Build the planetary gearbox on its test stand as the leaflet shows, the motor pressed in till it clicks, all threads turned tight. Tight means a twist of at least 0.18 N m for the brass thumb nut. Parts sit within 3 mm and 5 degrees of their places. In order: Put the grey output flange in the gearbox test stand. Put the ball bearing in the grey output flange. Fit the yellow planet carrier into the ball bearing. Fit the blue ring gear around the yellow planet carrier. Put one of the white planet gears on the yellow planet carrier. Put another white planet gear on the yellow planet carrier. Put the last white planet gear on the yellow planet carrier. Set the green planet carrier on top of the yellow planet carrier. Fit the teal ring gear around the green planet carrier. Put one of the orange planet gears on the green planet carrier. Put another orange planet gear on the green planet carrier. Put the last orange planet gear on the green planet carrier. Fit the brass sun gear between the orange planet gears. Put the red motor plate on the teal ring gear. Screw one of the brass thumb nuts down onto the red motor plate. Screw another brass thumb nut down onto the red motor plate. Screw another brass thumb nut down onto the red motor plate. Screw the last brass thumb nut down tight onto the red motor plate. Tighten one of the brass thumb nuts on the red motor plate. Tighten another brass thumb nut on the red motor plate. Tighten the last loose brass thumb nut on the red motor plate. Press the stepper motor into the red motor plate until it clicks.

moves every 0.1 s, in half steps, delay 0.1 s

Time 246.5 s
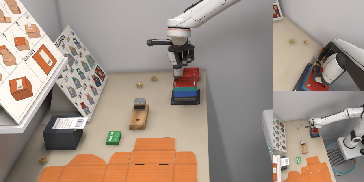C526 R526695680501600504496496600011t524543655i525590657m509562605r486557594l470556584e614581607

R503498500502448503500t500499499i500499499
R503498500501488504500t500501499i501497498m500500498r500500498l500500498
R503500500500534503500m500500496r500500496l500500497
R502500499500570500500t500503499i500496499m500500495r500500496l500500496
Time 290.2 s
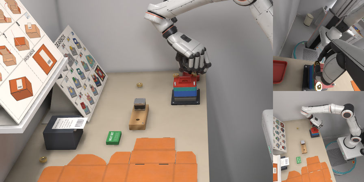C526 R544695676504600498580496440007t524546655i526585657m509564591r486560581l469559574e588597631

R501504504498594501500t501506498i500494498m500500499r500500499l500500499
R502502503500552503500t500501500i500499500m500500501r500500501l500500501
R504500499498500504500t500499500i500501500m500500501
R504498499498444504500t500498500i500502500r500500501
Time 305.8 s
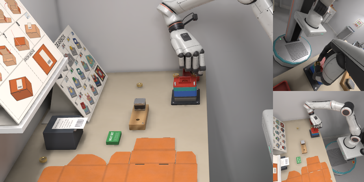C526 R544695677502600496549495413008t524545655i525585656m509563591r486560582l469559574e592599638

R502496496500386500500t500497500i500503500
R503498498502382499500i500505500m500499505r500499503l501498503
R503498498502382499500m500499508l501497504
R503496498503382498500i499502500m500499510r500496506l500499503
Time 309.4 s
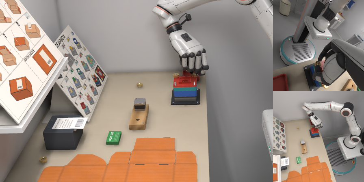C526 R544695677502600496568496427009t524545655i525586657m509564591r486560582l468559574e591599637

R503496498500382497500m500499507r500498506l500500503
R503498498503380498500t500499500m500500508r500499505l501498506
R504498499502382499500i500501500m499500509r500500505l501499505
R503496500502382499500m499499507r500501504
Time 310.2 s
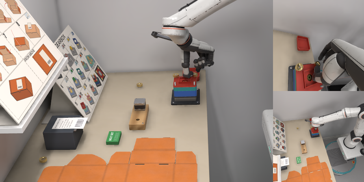C526 R545695678503600502560496580013t524542655i525592657m508561604r486559591l469557582e607583610

R503502500501404502500t500502500i500497500r500498502l501498502
R503502500501408502500t500505500i501495500
R500500500501412502500i501494500r500499501
R500500500501424504500t500499500i501494500
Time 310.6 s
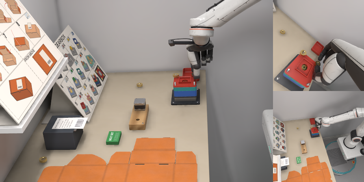C526 R545696678502600504493496600009t525544655i525588657m509561605r486557593l469555584e627579601

R503500500501456504500t500500499i500499499m500501500
R503500500502498503500t500502499i500498498m500500497r500501497l501501498
R502500499501542502500m500500496r500500496l501501497
R502500499500574500500t500504499i500496498m500500495r500500496l501501496
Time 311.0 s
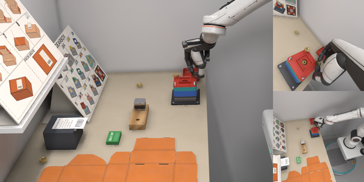C526 R545696678499600504473496596008t525545654i526586656m509562604r486557592l470556583e634579597

R500500497500590500500i500496499m500500496r500501496
R499502498500596500500i500498500m500500497l500500498
R499502498499600498500t501504499i500498500m500500498r500501498
R496502498498604497500t501506498i500497499m500501498r500501498l500501498
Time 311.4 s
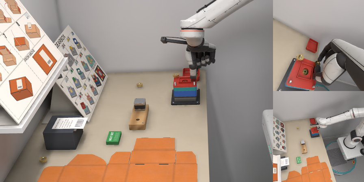C526 R546695678500600505539496592006t524545654i525584656m509562599r486558588l470556580e621580604

R496504498498610497500t502507498i501496499m500501497r500501497l500501498
R496504498496614498500i501495498m500501497l500501497
R497504500497618500500t502507498i501494498m500500497r499501497
R497504502497618500500t502508497i501493497m500500497l501501498
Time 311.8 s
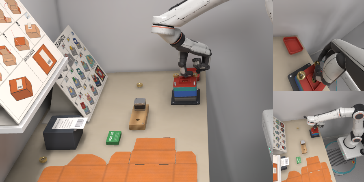C526 R545695677503600502594496532006t524546655i526585656m509563595r486559585l469558577e599587615

R497504502497616500500t502509497m500500497r500501497l501501498
R497504502496618501500
R498504504497618502500t502510496i501491496m500501497r500501497l500501498
R501504504497614502500
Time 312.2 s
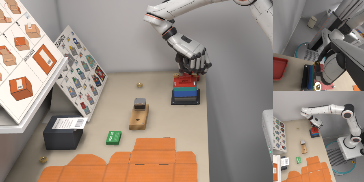C526 R544695676504600498584496447006t524546655i525585657m509563592r486560582l470559574e588597630

R501504504498606504500t502508497i501493497
R502502503498568504500t501503499i501497499m500500501r500500501
R503500500498526504500t500499500i500501500m500499502l501499501
hold
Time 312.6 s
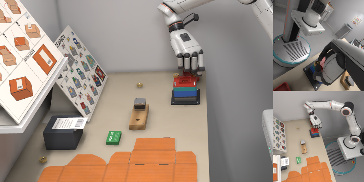C526 R543695677503600496537495407007t523546655i525585657m509564591r486560581l469559573e592599638

Rt500498500i499503500
Rt500497500i499503500
Rt500495500i499505500
Rt501497500m500499505r500499503l501498503
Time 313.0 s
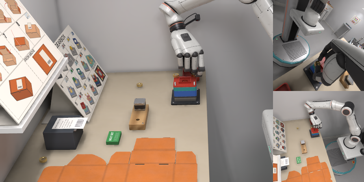C526 R544695677502600495537495407010t523544654i525588657m509563592r486560582l469558574e593598639

Rm500499508r499501505l500498505
Ri500501500m500500509r500498508
R502490499m500500507r500498506
R502478499m500500503r500499503l501500502
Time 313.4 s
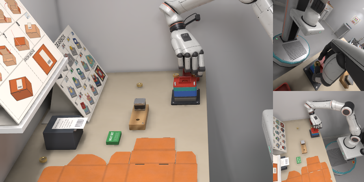C526 R543695677501600495537495407014t524541654i524591657m509562601r486559589l469556579e593598639

R502470499m500500503r500500503l501500502
R500470500r500500503l501500502
R498478501500498500500m500500502l500500502
R494490502500494500500r500499502l500500502
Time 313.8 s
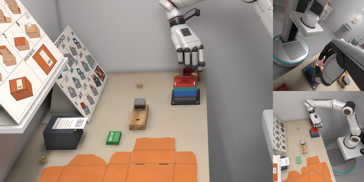C526 R543689677501600495537495407014t524541654i525592657m509562604r486558593l470556581e594597638

R480498507500482500500m500500501l500500502
R465500514502468499500l501500502
R449500519502452499500
R437500526502440499500l501499501
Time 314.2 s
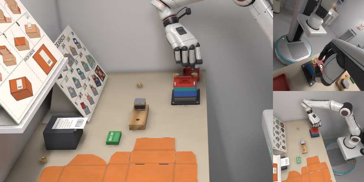C526 R538689679501600496553496415014t524541654i525592657m509561605r486557594l470556584e590600639

R428504527502434499500
R423508531503430500500
R420514533503426500500
R415520534504420502500
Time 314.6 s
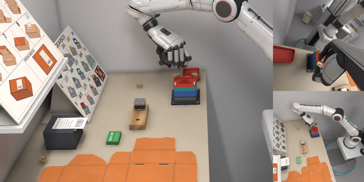C526 R522690686503600497588496452014t524541654i525592657m509561605r486557594l470555584e575613640

R406524538502414503500
R399524542502408503500
R403528541504410502500
R409526536505420504500
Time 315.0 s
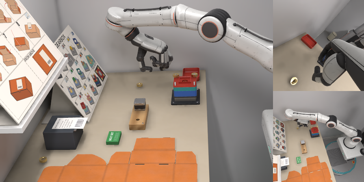C526 R503696694504600497599497515014t524541654i525592657m509561605r486557594l470555584e561630638

R427522530505438506500
R444520522505454506500
R465514514504472505500
R482508506504486505500
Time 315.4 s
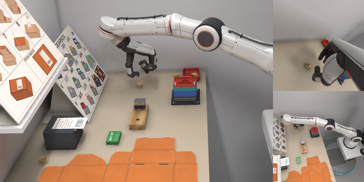C526 R490702700504600499584497553014t524541654i525592657m509561605r486557594l470555584e556636635

hold
R498498501
hold
hold
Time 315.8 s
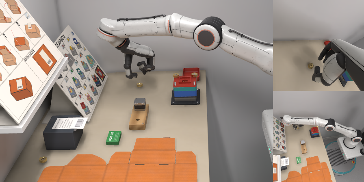C526 R488703700502600501583498556014t524541654i525592657m509561605r486557594l470555584e556635634

R500506503
R496516505
R498528507
R498532507
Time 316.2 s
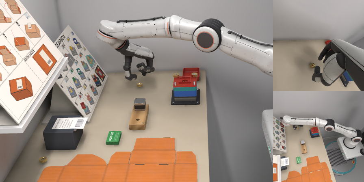C526 R487706701502600501583498556014t524541654i525592657m509561605r486557594l470555584e556637634

R498534504
R498528501
R502520499
R502512499
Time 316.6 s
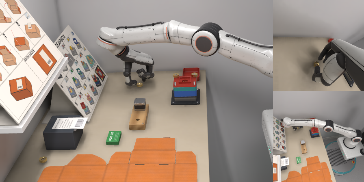C526 R487713702502600501583498556014t524541654i525592657m509561605r486557594l470555584e555641635

R502504499
hold
hold
Rt500503500i500497500
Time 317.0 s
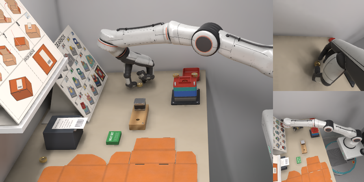C526 R487714702502600501583498556014t524541654i525592657m509561605r486557594l470555584e555641635

Rt500505500i500495500
Ri500495500
Rt500503500i501495500
Rt500502500i501495500
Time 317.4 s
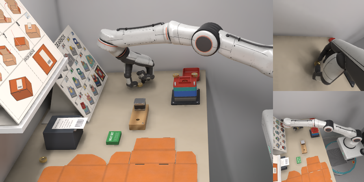C526 R487714702502600501583498556007t524546654i525587657m509561605r486557594l470555584e555641635

Rt500497500i500498500
Rt500500499i500498498m500500499r500500499
Rt500502498i500497498m500500496r500500496l500501497
Rt501505499i501495498m500499495l501500496
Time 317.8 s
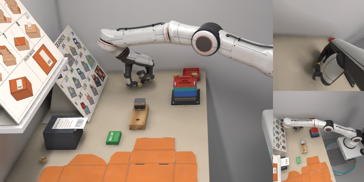C526 R487714702502600501583498556007t524545654i525585656m509561605r486557594l470555584e555641635

Rm500500495r500500496l501501496
Rt501506498i501495498m500500495r500500496l501501496
Rt501505498m500500496r500500496
Rt500503499i500497499m500500496r500501496l500501497
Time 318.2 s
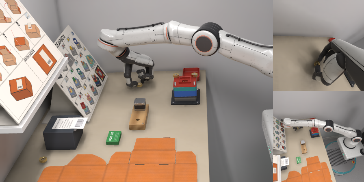C526 R487714702502600501583498556007t524545655i525585657m509561598r486557588l470557579e555641635

R502498499m500501497r500501497l500501497
R502492499l500501498
R503484498r499502499
R508470491500498500500
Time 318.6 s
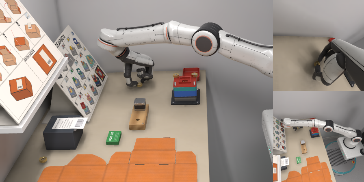C526 R487713702502600501583498556007t524545655i525585657m509562594r486558585l470558576e555641635

R515458484500494500500
R523448475500490500500l500500501
R533444467500490500500t501504498i501496498r500500499
R542446456500486500500t501505498i501495498m500501498r500501498l500500499
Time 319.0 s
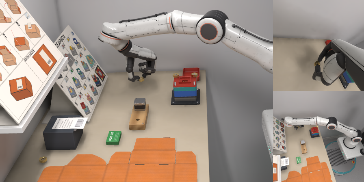C526 R490705698502600501579498561007t524545655i525585657m509562594r486559585l469558576e559629632

R547450447500482500500m500501497r500501497l500501497
R556456438500480500500t500506498i501494497m500501497r500501497
R565462430500478497500m500501497r500501497
R570466424500476497500l501500499
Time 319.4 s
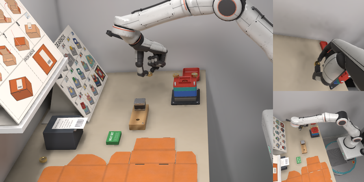C526 R501695686500600501570499571008t524545655i525585657m509564591r486560581l469559574e572606623

R574472419499474498500t501507497
R578478414499472498500
R572488423500476497500
R557496439499480496500
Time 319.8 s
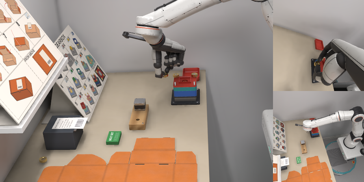C526 R517689669499600502554498584008t524545655i525584657m509564589r486561580l469559573e593589611

R539502458498486497500
R525502476498494497500
R512504489499498498500
R503506498t501506498m500500499r499501499
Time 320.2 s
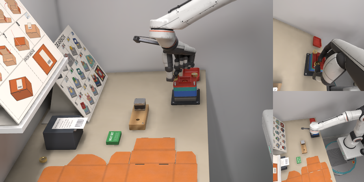C526 R524690661500600502546498589008t524545655i525584657m509564589r486561580l469559573e605583605

R500504500499500498500t501504498i501496498
R501500502t501503499i501497499m500499502r500500501l501500501
Rm500499504r500499503l501499502
Rm500499505l501499503
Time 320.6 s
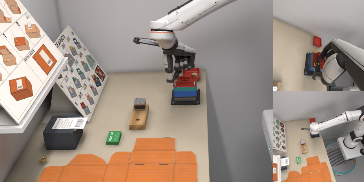C526 R524691661501600502545498589008t524545655i526584657m509563590r486561581l469559573e604584605

Rr500499502
R502500499498500497500
R500500500496500495500
R501502502
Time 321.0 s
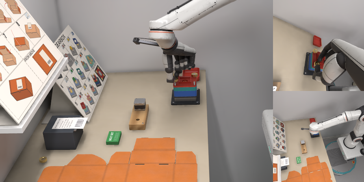C526 R524691661503600501546498589007t524545655i526584657m509563594r486560583l469558576e604584606

R501504502
R502506499
R502506499
hold
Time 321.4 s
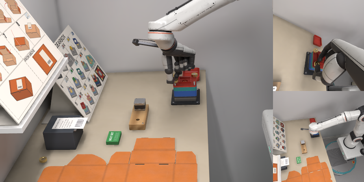C526 R524692661503600500546498589007t524545655i526584657m509563594r486559583l469558576e603584606

hold
hold
R501502502t500504498i500496498m500500501r500500501
R501504502m500500499r500500499
R502506499t500505498i500495498m500500498l500500499
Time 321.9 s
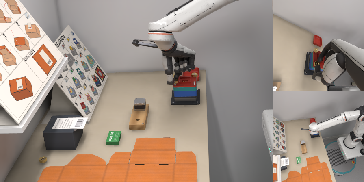C526 R524693661503600500545498589007t524545655i525584657m509563594r486559584l469558576e603584606

R502504499502508499500i501495498m500500497r500501498l500501498
R500504497504546499500r500501498
R499502496507586502500
R499504496504606502500t501506498i501494497m500501499r499501498
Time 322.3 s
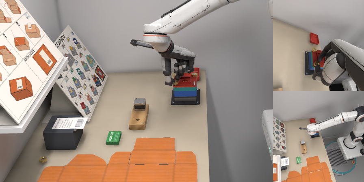C526 R524694660503600502565496576007t524545655i525584657m509563592r486560582l469559574e598586607

R499502498500612500500t501507498m500501498l500500499
R499502498497612500500t502507497i501492496
R497502500497612500500t502508497
R497502500497610500500t502509496i502491495r500500499
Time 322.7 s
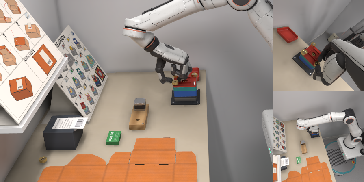C526 R524694660504600501600496503007t524545655i525585657m509564590r485561580l468559573e581597617

R498502501497608500500t502510496i502490495
R498502501497604502500l501501499
R498502501497598502500t502508497i502491496
R500502500497566502500t501503499i501496498l501500500
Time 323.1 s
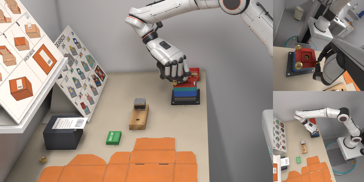C526 R523694660504600498571496430007t524546654i525585657m509564590r485561580l469559572e578603629

R503502500498526504500t500499500i499500500l500499501
Ri499501500
Rt500498500i499503500
Rt500497500i500504500
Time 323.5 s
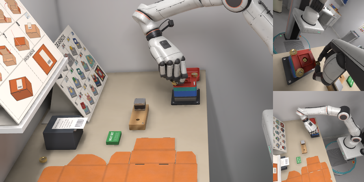C526 R523694660502600496555496417008t524545654i525585657m509564590r485561580l468559573e581603632

Rt500495500i500505500
R502498499t500498500i499505500m500499505r500499502l501498503
Ri499503500m500499508r500497509l501499505
Rt501501500m500500508r500499507l501499504
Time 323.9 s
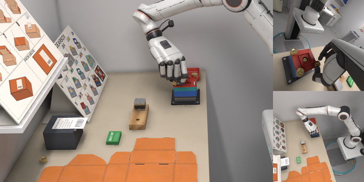C526 R523695660502600496556496417015t523541654i524591657m509563592r486560581l468557574e581603632

R502498499500498500500m500500508r500499504l501498508
R502496499500466500500m500499507r500500503l501498506
R503494498500428500500m499499506l501499505
R505494496502402499500r500500503l501500502
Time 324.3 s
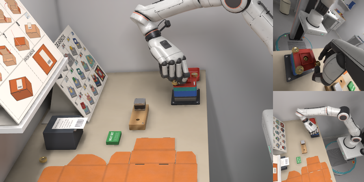C526 R523694660502600496570496428014t524542654i524592657m509562603r486558589l469555583e580603632

R505496496503390498500r500500503
R503498498503384498500m500500501r500500503l501500501
R504498499503382498500
R506498501503380498500r500499502
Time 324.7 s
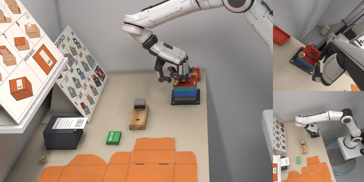C526 R524694660503600499600497502014t524542654i524592657m509562605r486558592l470555584e579599621

R504496502503382498500
R503496500502384499500
R503496500503390500500
R501496502503394500500
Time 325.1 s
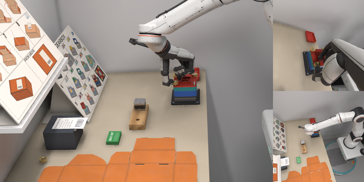C526 R524694661503600502562496579014t524542654i524592657m509561605r486557594l470555585e594588609

R503498500501400502500
R503500500501406502500t500501500i500498499
R503502500501408504500t500505500i501495500
R500502500501412504500
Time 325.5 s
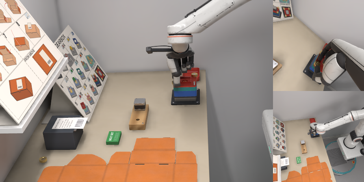C526 R524695661502600504491496600013t524542654i524591657m509561605r486557594l470555585e616581603

R501500502501420504500i501495500
R501498502501450504500t500498500i500499499
R503496500500488503500t500500499i500498498m500500499r500500499l500500499
R502498499501534502500t500501498i500497498m500500496r500500496l500501497
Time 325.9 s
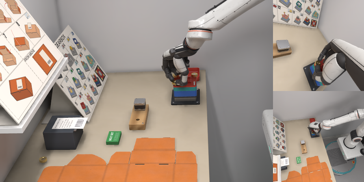C526 R524695662498600504447496585008t525544655i525587656m509562605r486557594l470555585e629579600

R502500499501570502500t500504499i500496499m500500495l501500496
R499500498500586500500m500500495r500500496l501501496
R500500497499592498500t500503500i500496499m500500496r500501496l501501497
R500502497500594497500t501505499i501496499m500500496r500501496l500501497
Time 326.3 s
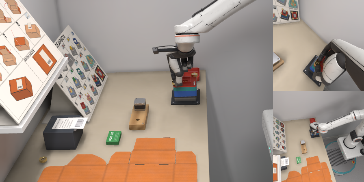C526 R524694661499600504496496600006t524546654i525585656m509562599r486557589l470556580e621580602

R499502498500598497500t501506498i501495498m500501496r500501497l500501497
R499502498499602498500t501507498i501494498m500501497r500501497l500501497
R499502498499610498500t501508497i501493497m500501497r500501497
R497504500498616497500m500501497r499501497l500501498
